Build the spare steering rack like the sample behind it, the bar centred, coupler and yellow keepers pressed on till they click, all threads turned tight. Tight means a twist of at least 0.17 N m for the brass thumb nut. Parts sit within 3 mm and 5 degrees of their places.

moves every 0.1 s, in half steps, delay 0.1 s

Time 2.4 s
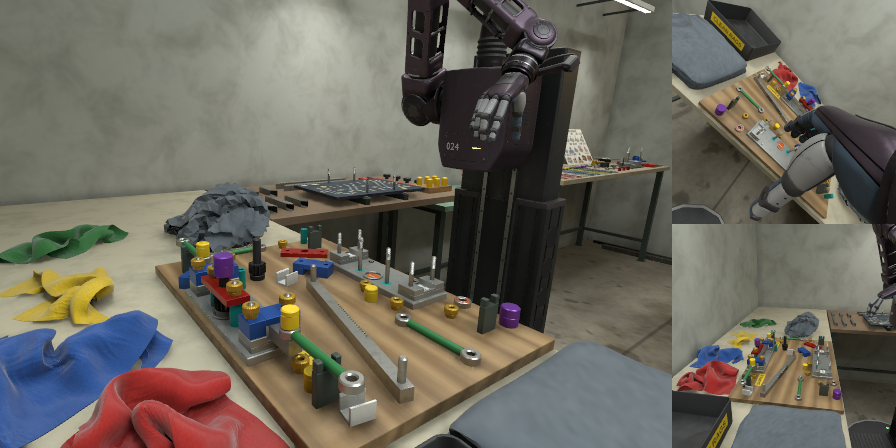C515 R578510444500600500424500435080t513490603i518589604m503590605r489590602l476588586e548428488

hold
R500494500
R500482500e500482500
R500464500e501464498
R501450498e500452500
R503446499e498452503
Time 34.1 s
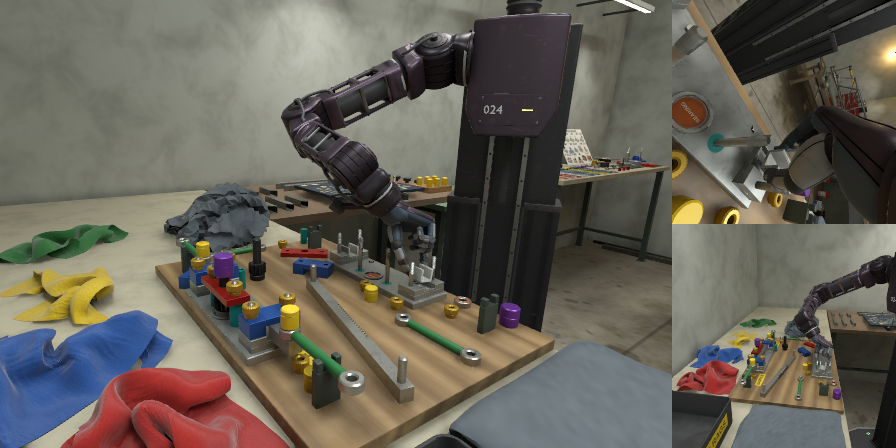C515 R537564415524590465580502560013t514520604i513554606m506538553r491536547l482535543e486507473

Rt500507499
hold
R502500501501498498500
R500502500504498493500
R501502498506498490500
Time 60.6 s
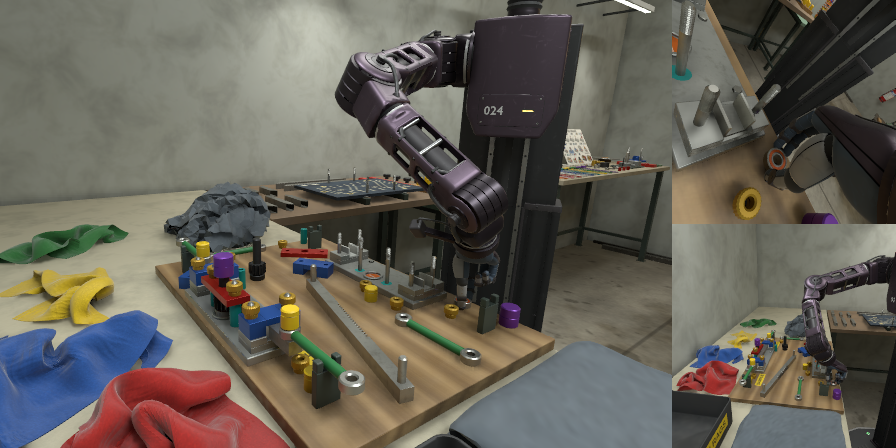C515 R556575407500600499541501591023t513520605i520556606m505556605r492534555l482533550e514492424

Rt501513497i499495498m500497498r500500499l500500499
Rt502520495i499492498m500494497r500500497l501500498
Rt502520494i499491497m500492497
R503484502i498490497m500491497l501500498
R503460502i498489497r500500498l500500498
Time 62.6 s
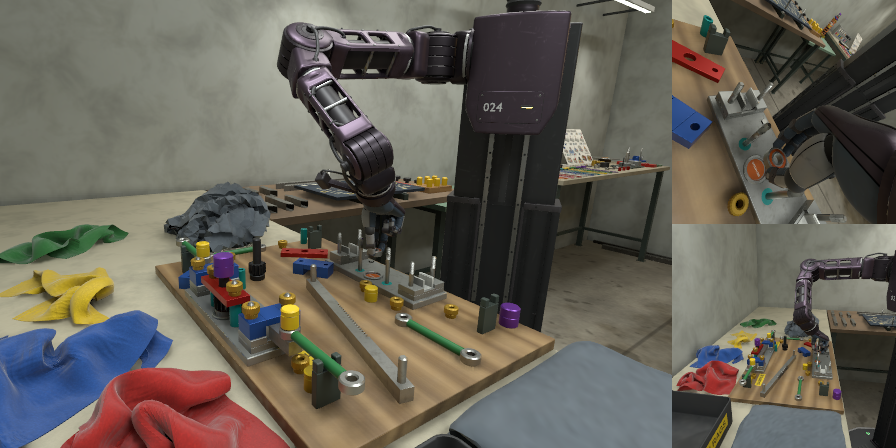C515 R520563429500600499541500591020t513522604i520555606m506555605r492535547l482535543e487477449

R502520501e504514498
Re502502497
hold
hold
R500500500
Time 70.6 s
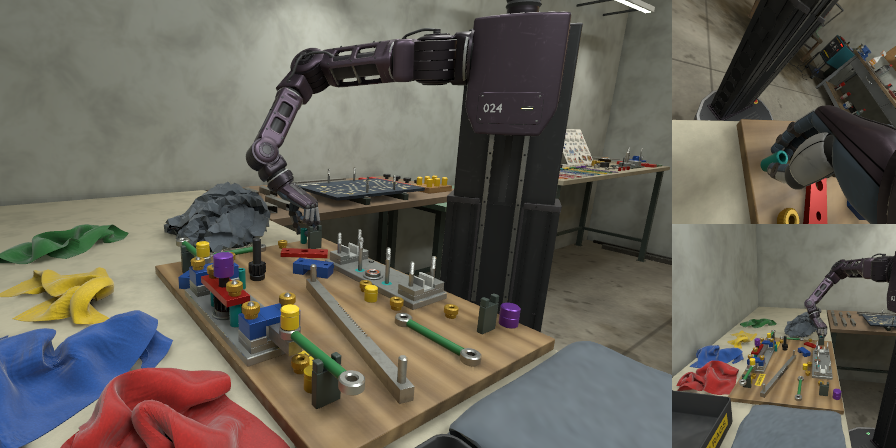C515 R484570488500600500599500485008t513528604i520548605m505548605r492534555l482533549e486477523

R492462486t501513496i498492497m500493497r500500498l500500498
R476450462r500500498l500500498
R452452429r500500498l500500498
R434464401
R423472387i499492497r500500498l500501498e463518400
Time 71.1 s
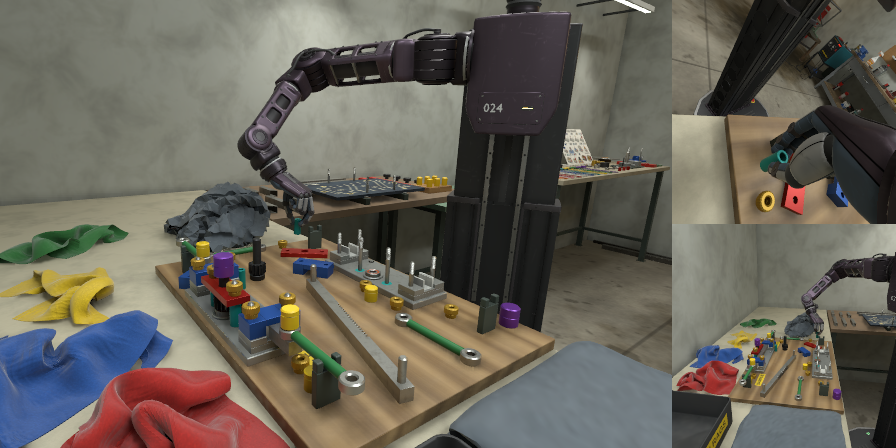C515 R479562481500600500599500485007t513528604i520548605m506549605r492534551l482533546e485476522

R429474379
R444472374
R482468376r500501498l500501499
R532466383
R579466410
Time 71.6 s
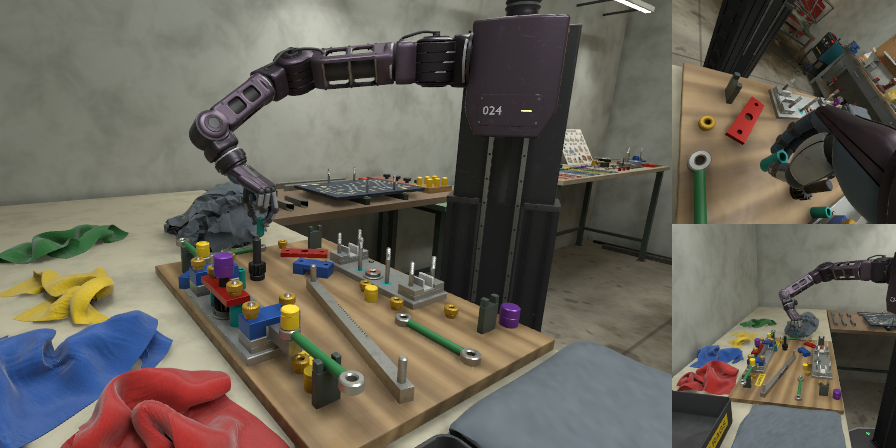C515 R464555452501600500599499485007t513528604i520548605m506548605r492534549l482534544e478480496

R614470441
R634474469
R642478486t502513495r500501499l500501499e501486529
R642480493
R640484494
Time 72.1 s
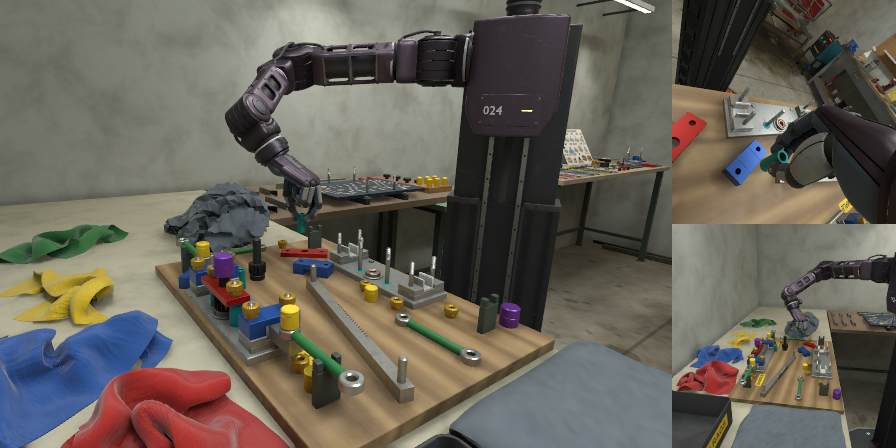C515 R490549438499600500599501485007t513528604i521548605m506548605r492535548l482535543e478477496

R617494497
R583510499
R549518500
hold
hold
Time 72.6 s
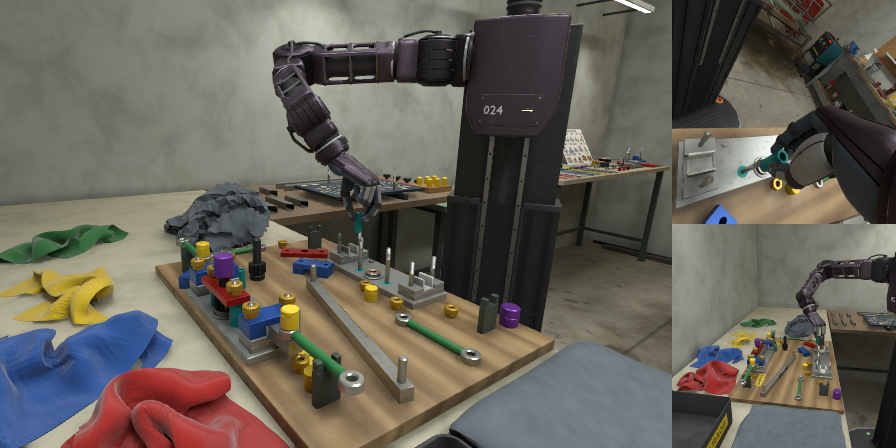C515 R514549436499600500599501485007t513528604i521548605m506548605r492535547l482536542e477477495

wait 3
R502500501
hold
R503500502
hold
hold
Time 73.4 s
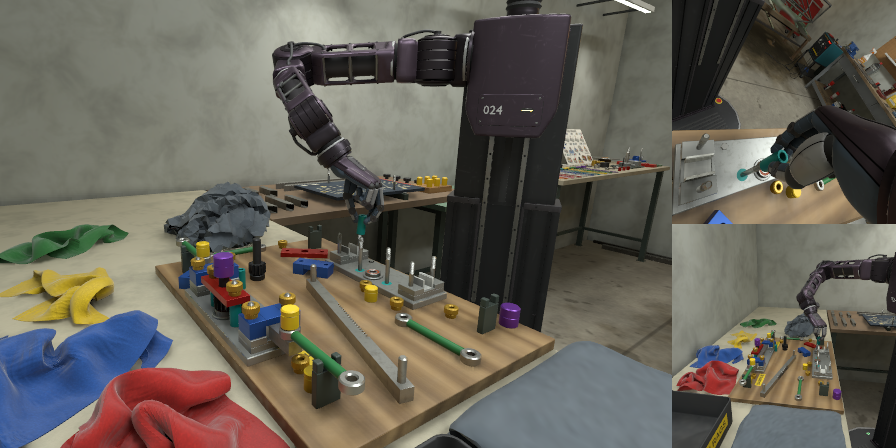C515 R515549437500600500599500485007t513528604i521548605m506548605r492535547l482536542e477478495

hold
R500504500497500493500
R497508501496500488500
R497510501
R500508500498500496500
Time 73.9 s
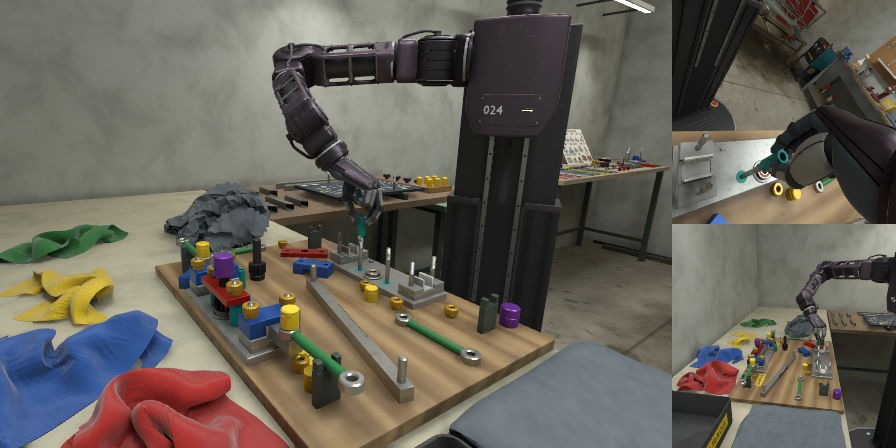C515 R514550437505600498599495485007t513528604i521548605m506548605r492535547l482536542e478478496

R503508499
R503508499
R502508501
R502508501t502513496m499492496r499501500
hold
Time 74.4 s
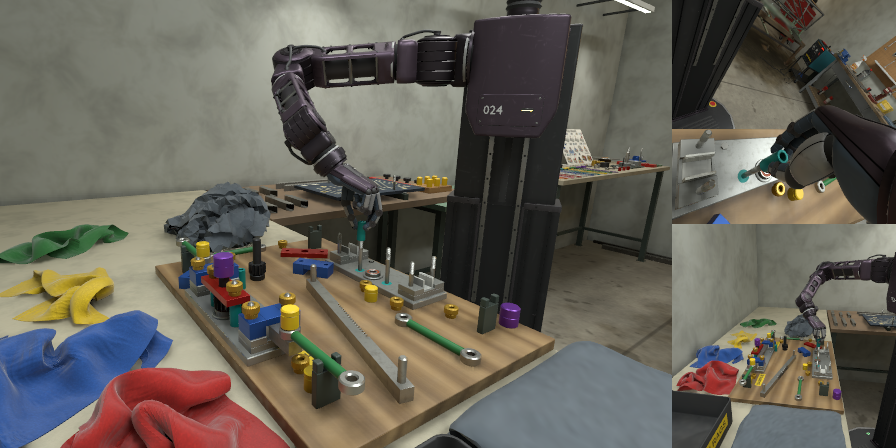C515 R514552437506600497599494485007t513528604i521548605m506548605r492535547l482536542e478479496

hold
hold
R503514499
R503530499
R503542499m500494497
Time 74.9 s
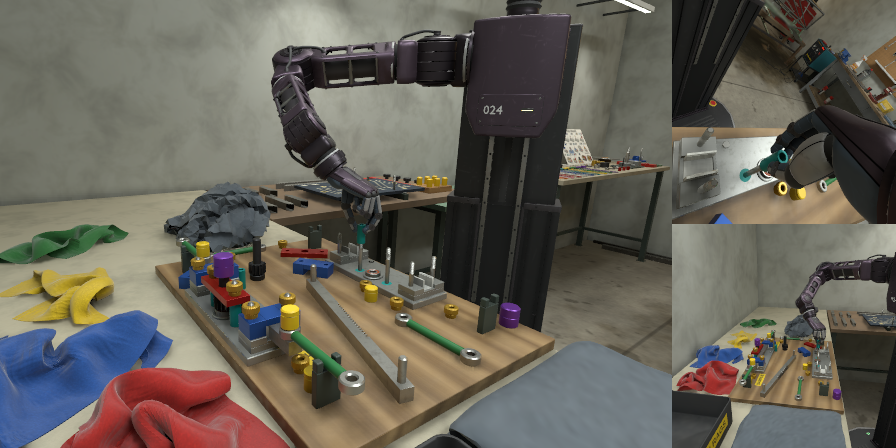C515 R514555437506600497599494485007t514528604i521548605m505548605r491536547l482536542e478479495

R501544498
R500544500
R500542500e500510481
R502534501
R502524501
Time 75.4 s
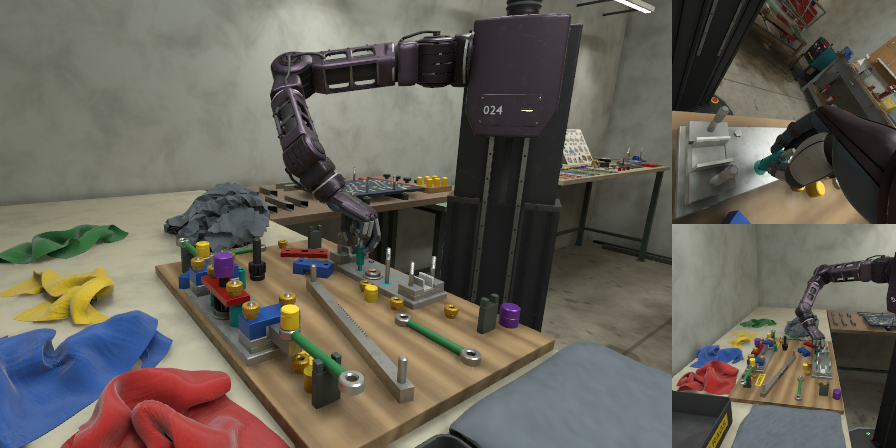C515 R514565437506600497599494485007t514528604i521548605m506548605r491536547l482536542e478483490

hold
hold
R502500501
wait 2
Rt500506499i499496499m499496499
Rt500501500i500499500m500499500
Rt500498500i500502500m500502500
Rt500496500i500504500m501504500
Rt500491500i501511500m500510500r500500501l500499501
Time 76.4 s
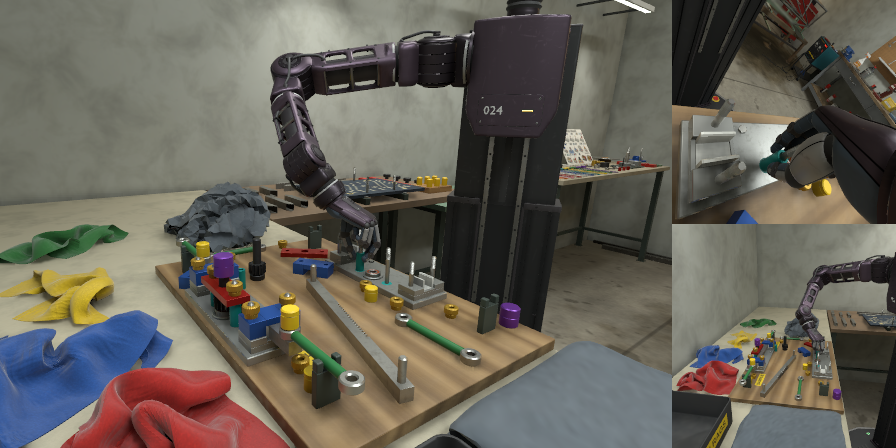C515 R514567437506600497599494485009t513527604i521549606m505549605r491536547l482536542e478484489

Ri499511500m500511500r500500503l501498503
Rt500496500i499507500m500507500r500499503l500499503
Ri499502500m500502500r500498505l501499505
Ri500499500l500499504
Rr500500503l500500502
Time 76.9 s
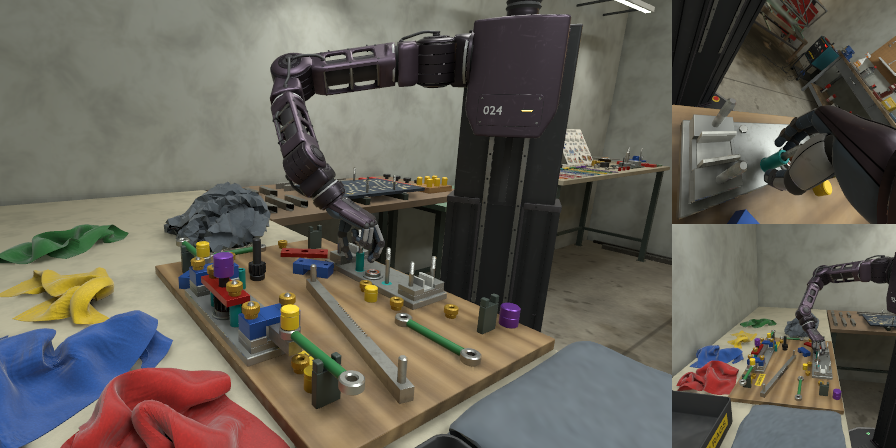C515 R514568437506600497599494485028t513519604i520560606m506560605r491535551l482534546e478484489

Rr500500502l500500501
Rl500500501
R501486498l501499502
R501460498r500500501
R499430497499502502500
R497408498
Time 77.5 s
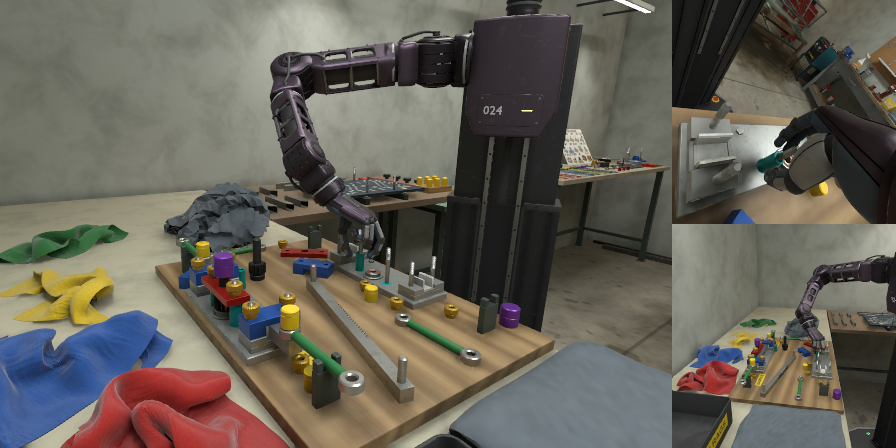C515 R514563437506600497599494484027t513520604i520559606m506559605r491534555l482533550e477481492

R471418489499510509500
R431454474496524521500
R397492461493536531500
R382514456492540535500
R378522454496542537500e496490483
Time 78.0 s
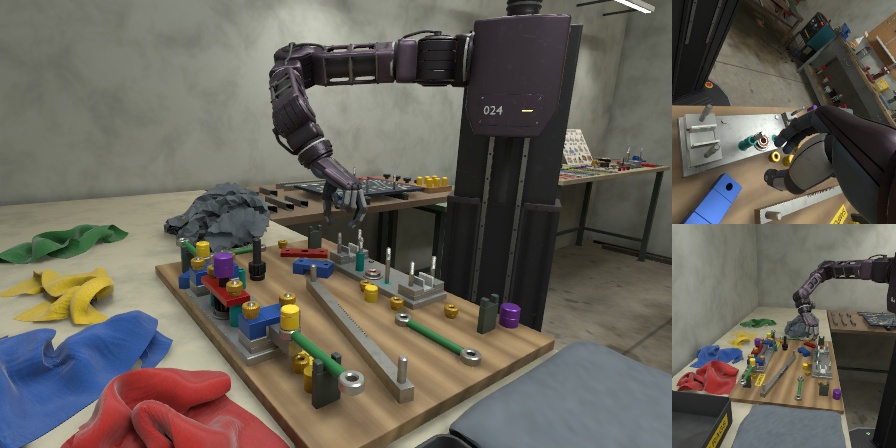C515 R502550432493600494595505471027t513520604i520559606m506559605r491534555l482532550e478478498

R379524452498542538500
R380526450499542539500
R387526454503538537500
R405530463505532531500
R438534474504520521500
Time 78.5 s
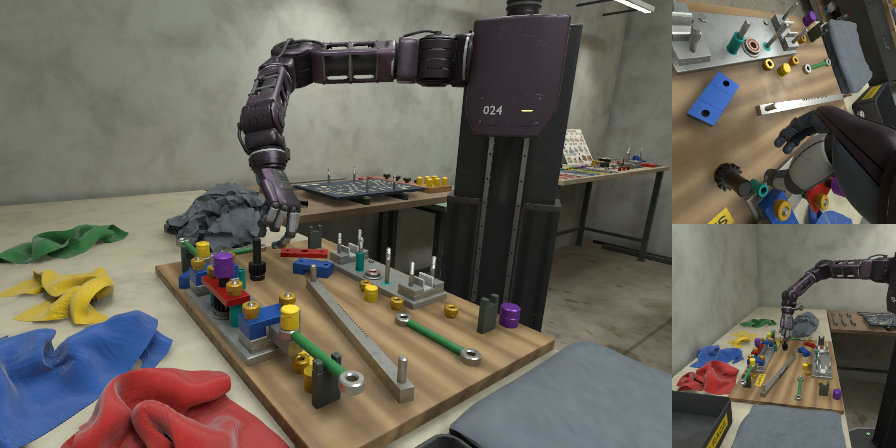C515 R471556421462592501574531441027t513520604i520559606m506559605r491534555l482532550e477477490

R469532486502510513500
hold
hold
hold
R502500501
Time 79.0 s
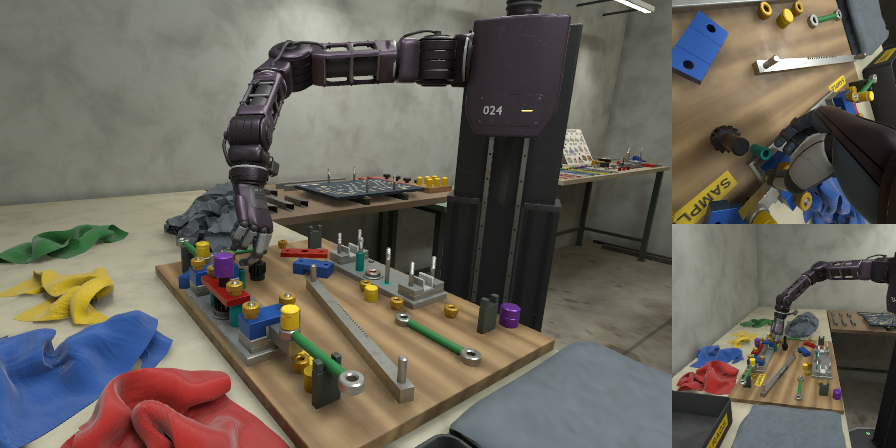C515 R462561418453588507564539434027t513520604i520559606m506559605r491534555l482532550e477479483

R502500501
R502508501500502500500
R504522500
R504534500
R503534499
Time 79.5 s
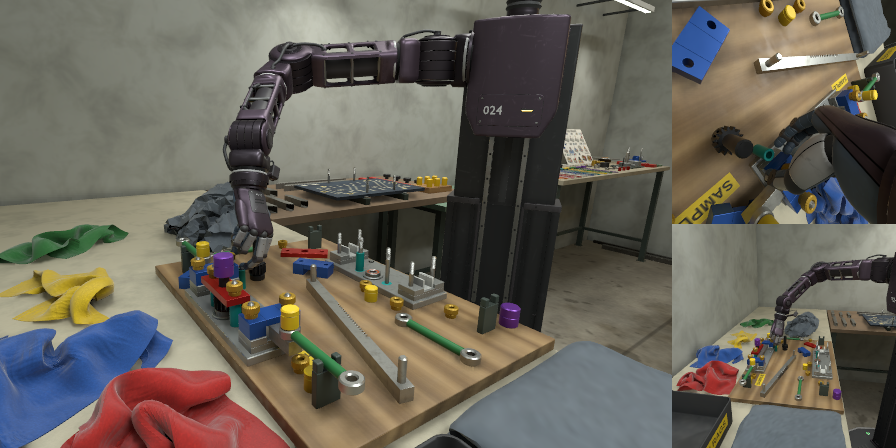C515 R462564418453588507564539434027t513520604i520559606m506559605r491534555l482532550e477479483

R502526501
R502522501
R502516501
R503508499
hold
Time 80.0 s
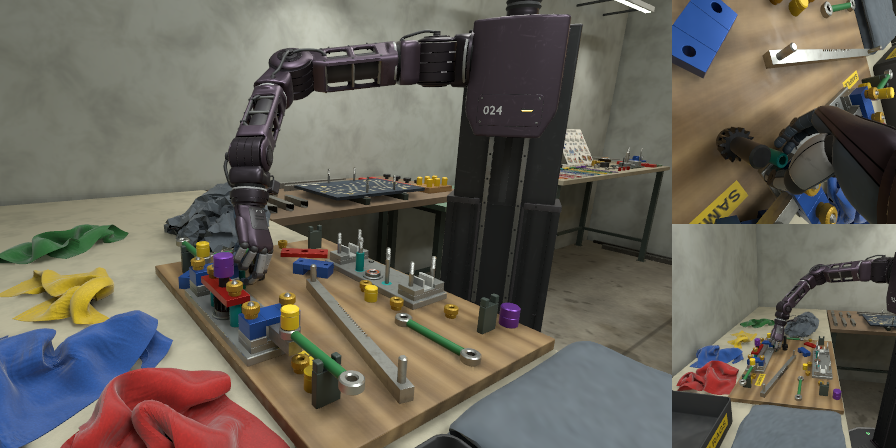C515 R462571418453588507564539434027t513520604i520559606m506559605r491534555l482532550e478483480

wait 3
Rt500505500i500494500m500495500
hold
Ri500494500m500495500
Rt499504500i500493500m500495500
Ri500494500m500495500
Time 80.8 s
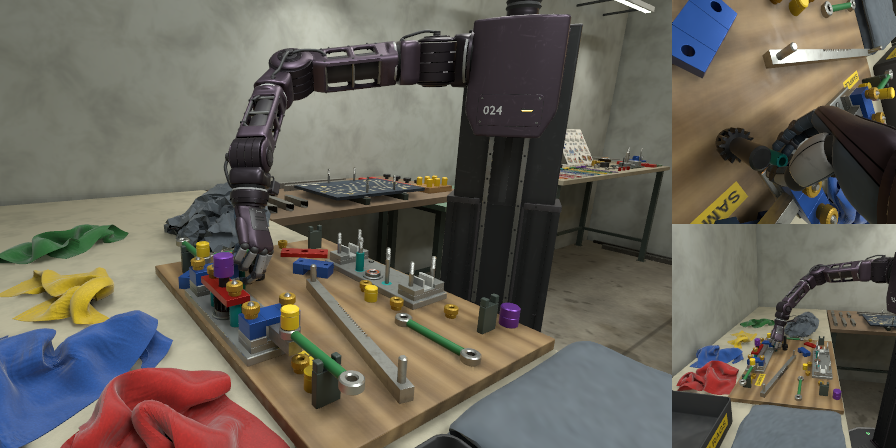C515 R462571418453588507564539434017t513524604i520553606m506554605r491534555l482532550e478483480

Rt500504500i500497499m500495500
Rt500499500i499500499m500494500
Rm500496500
Rt501507498i499495499m500498498
Rt501514496i499492498m499497497r500500497l500500498
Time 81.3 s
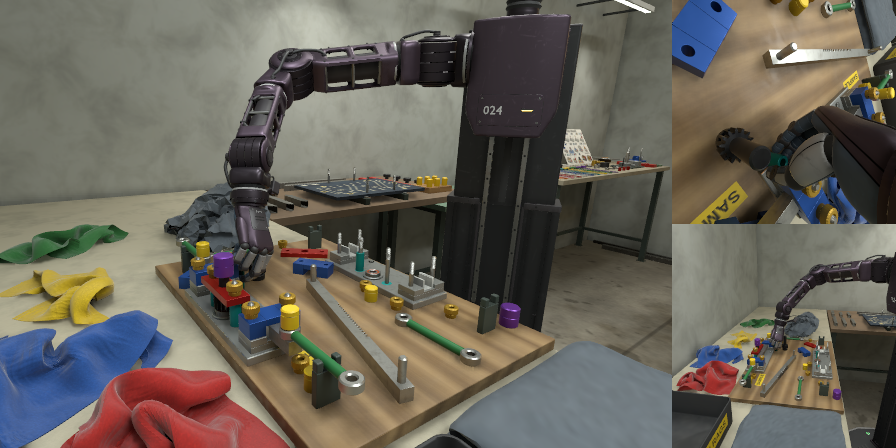C515 R462571418453588507564539434013t512524605i520550605m506548606r491534555l482532550e478483480

R506486501500498500500t501510498i499494499m500499499
R511464502500496500500m500498499l501500498
R536448503500482500500t501509498i499493498m500496499r500500498l501501498e496472526
R571444506500460500500t501510497m499495498r500500498e496470533
R604452510500440500500r500500498l500500498e497476531
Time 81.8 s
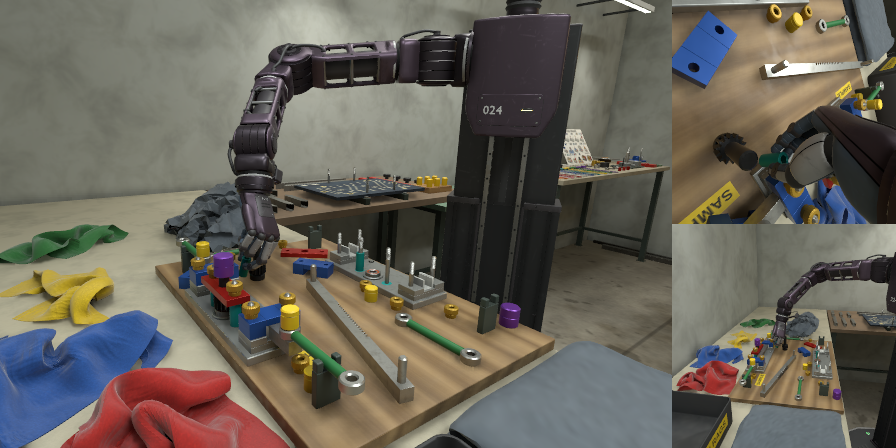C515 R466564418453588503569539439008t512527604i520548606m505549605r491534552l483533547e477480483

R619460512500430500500t501511496i498493497m500495497r500500498l500500498
R626464512500426500500t501512496i498492497m500494497r500500498
R628466510500426500500t501513496r500501498l500500498
R628466510502424501500r500501498l500501498
R626466512503424499500e500488469
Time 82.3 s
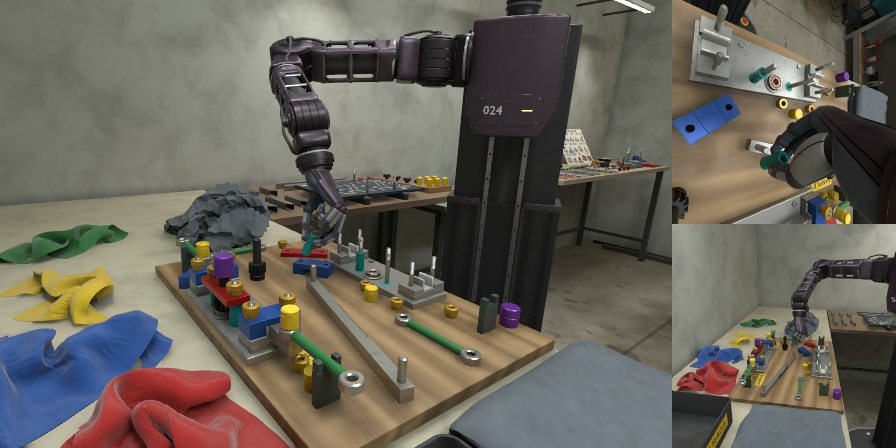C515 R495554420459588476591540489007t512528604i521547605m505548605r492535549l482533544e477476488

R625468511501426498500r500501498e501486456
R619470509501430498500
R596484507500442500500
R568502504500460500500
R538514502501478498500
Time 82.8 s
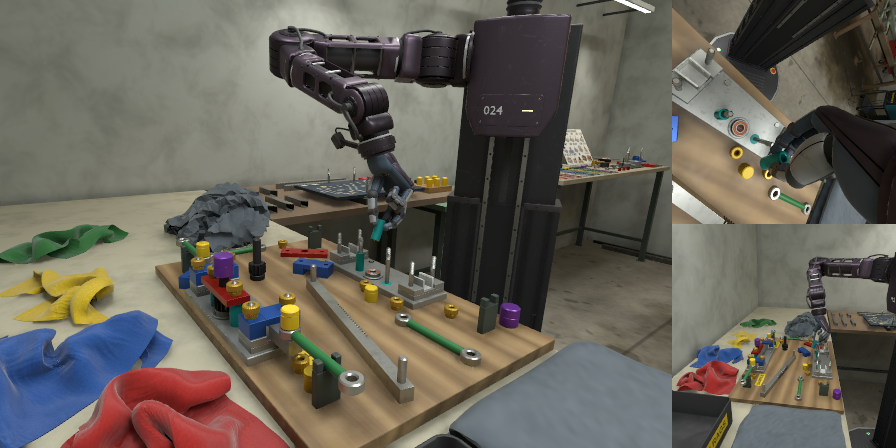C515 R523548422478588458583540540007t512528604i521547605m505548605r492536547l482534543e478473477

Rt502509498i498494498m500497499r500501500l500501499
R506504501
Rt502509497
hold
hold
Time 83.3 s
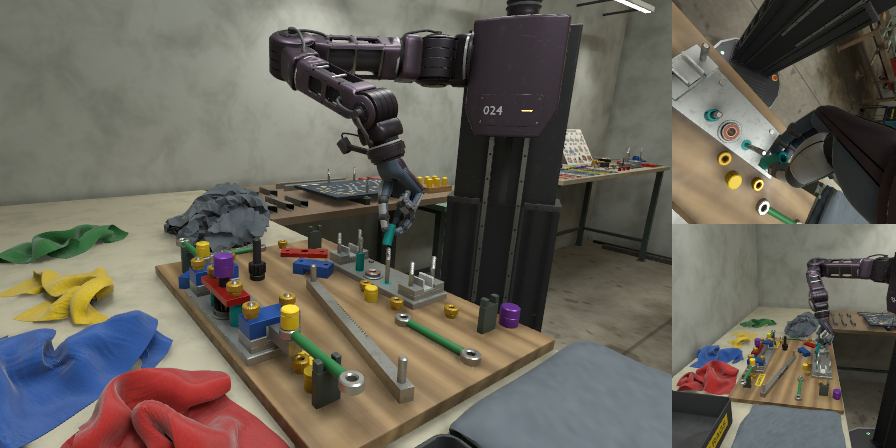C515 R526550422481588457580539545007t512528604i520548606m505549605r492536547l482535542e478475473

R500500500507500497500
R498500499512500491500
R499498497516500489500i498492497m500496498
R499498497516500489500
R501498498516500489500t501510497
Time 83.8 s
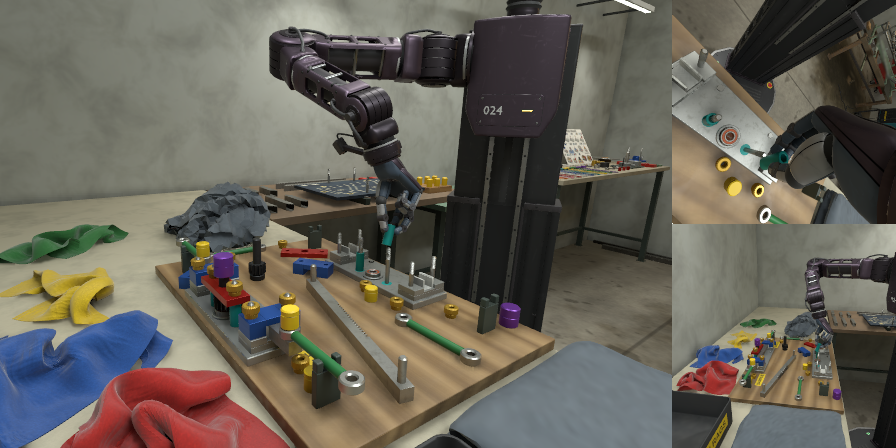C515 R526550422486592464582531548007t512528604i520547606m505548605r492536547l482535542e478475472

R501500498515500488500
R499500497515500488500
R499500497516500489500t502511497
R501500498516500489500e504498482
R501498498515500491500
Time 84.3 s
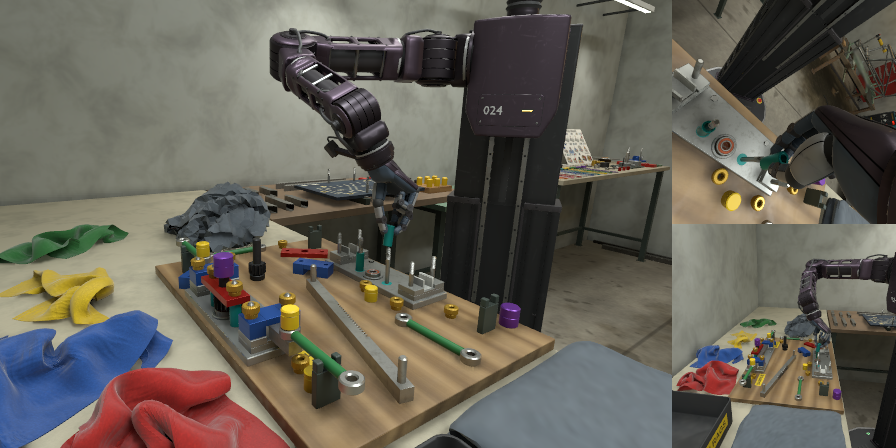C515 R526550422496597477585516551007t512528604i520547605m505548605r492536547l482535542e479476469

R499498497513500489500
R500500500513500489500i498492496
Ri498491496
R502500501504500498500t502512496m500496498
hold
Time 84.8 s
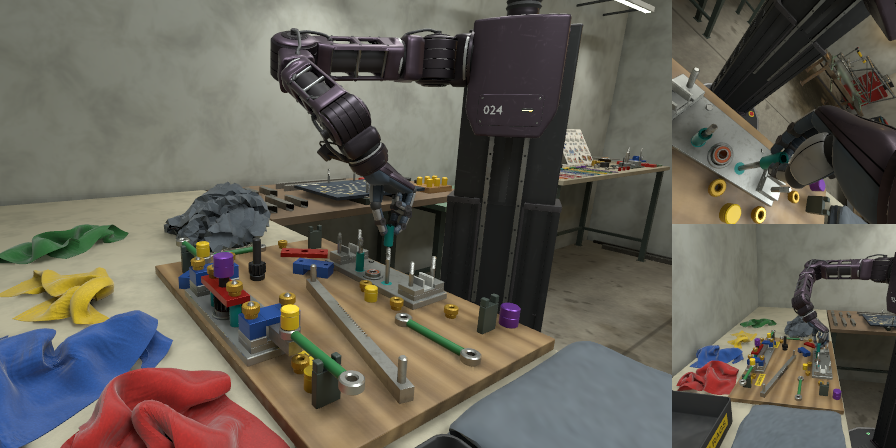C515 R525550422503599487585504552007t512528604i520547605m505548605r492536547l482535542e480476466

hold
R503500499499500497500t502513496
R503500499499500494500m500495498
R502502501i497491496
R502504501
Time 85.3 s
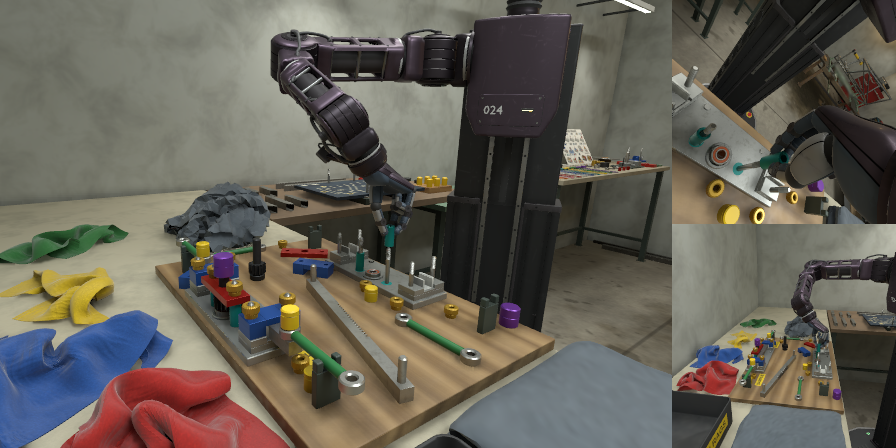C515 R526550422506599487585502552007t512528604i520547605m505548605r492536547l482535542e480477466

R502506501
R503508499
R503508499
R502508501
R502506501
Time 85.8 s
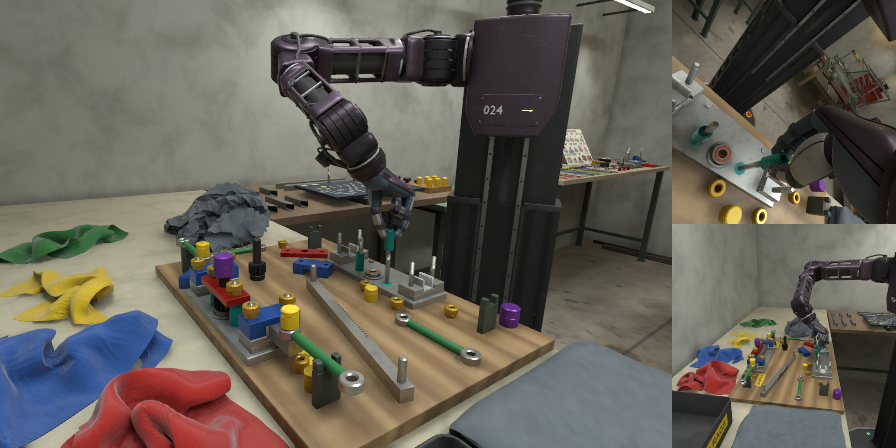C515 R526552422506599486585502552007t512528604i519547605m505548605r492536547l482535542e480478466

hold
hold
hold
R503514499
R503530499
R502540501
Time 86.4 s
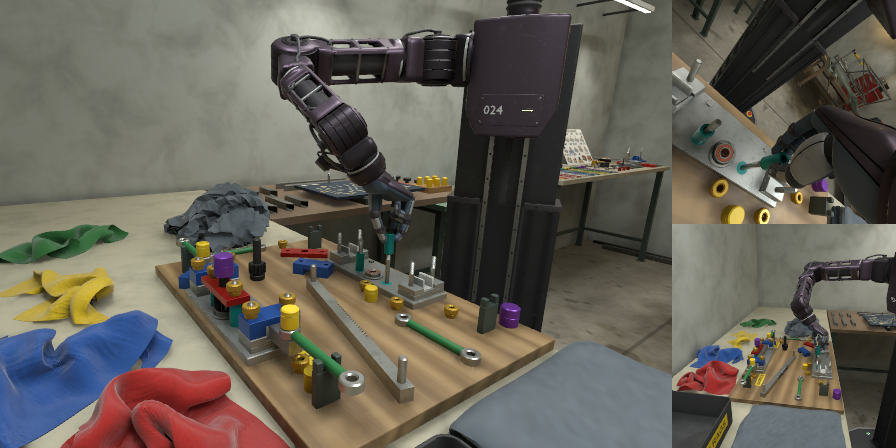C515 R526554422506599486585502552007t512528604i519547605m505548605r492536547l482535542e480479466

R502542501
R502544501
R502542501
R503534499
R503524499e503508495
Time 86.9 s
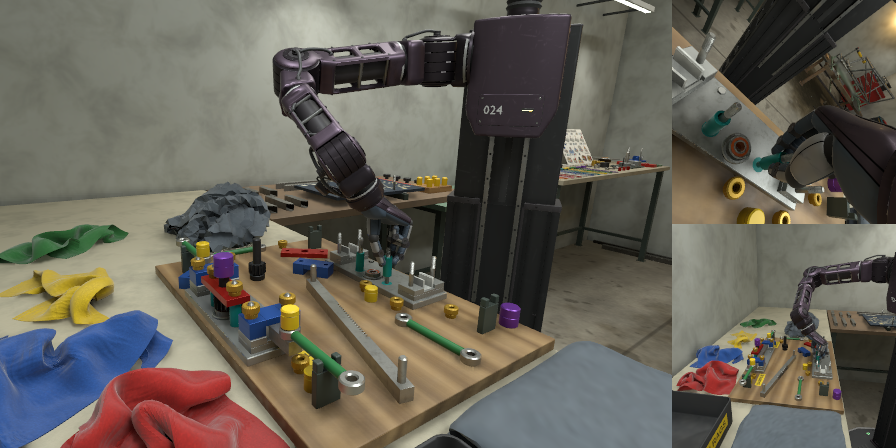C515 R525565422506599487585502552007t512528604i519547605m505548605r492536547l482535542e482485463

Re501498494
hold
hold
hold
hold
Rt501507498i499495498m500498499
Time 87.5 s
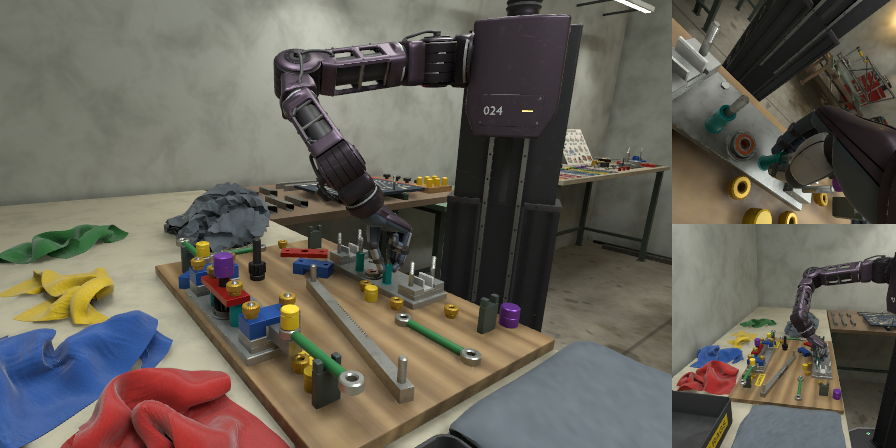C515 R525567422506599486585502552007t512528604i519547605m505548605r492536547l482535542e482486462

Rt501500500i500499500m500499500
Rt500498500i500502500m500502500
Rt500496500i500504500m500504500
Rt500490500i500512500m500512500r500500501l500500501
Rt500490500i500514500m500513500r500498505l500499503
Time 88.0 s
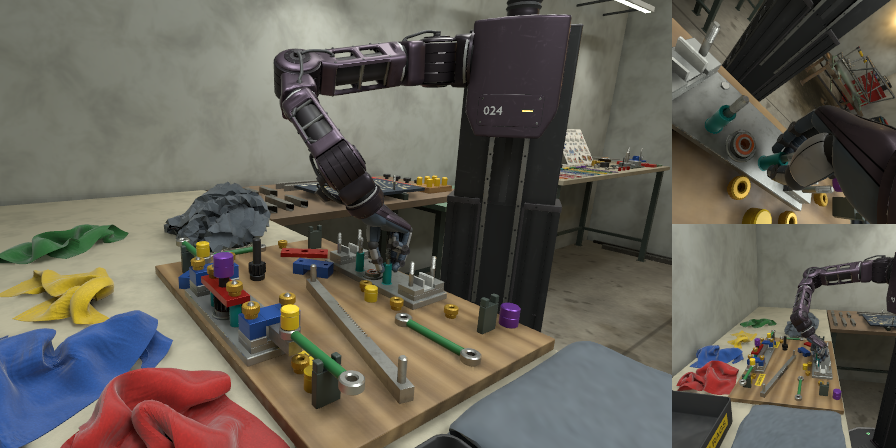C515 R526567422506599486585502552014t512524604i519550605m505551605r492536547l482535542e482486462

Rt501494500i500510500m500509500r500499503l501498505
Ri500503500m500503500r500498505l500499503
Rr500500503
Rl501499502
Rr500500502l501499503
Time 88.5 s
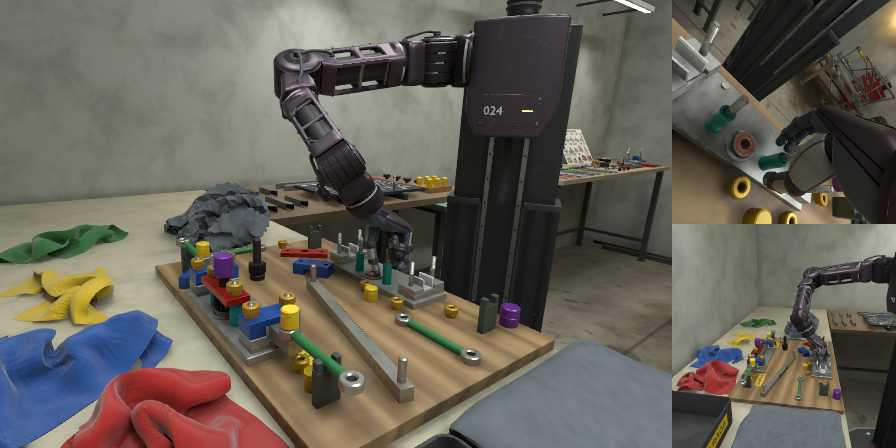C515 R525567422506599486585502552032t513517604i519561605m505562605r492535553l481534546e482486462

hold
R502486501
R502462501r500499501l500500501
R503432499500504500500
R502408497500508500500
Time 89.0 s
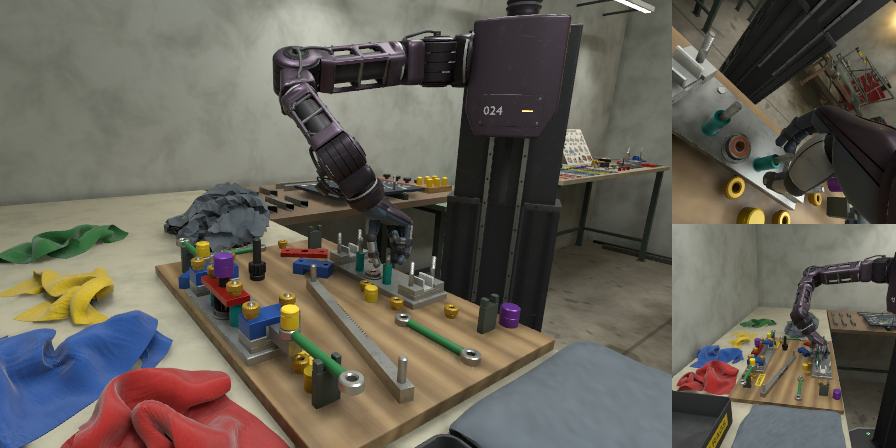C515 R525563422506599486586502552032t513517604i519561605m505562605r492534555l482533550e482484463

R497418489500528500500
R493454477502558501500e489474538
R488490467504582500500e492488533
R485510463506590499500e493494531
R484520462504592498500e495498523
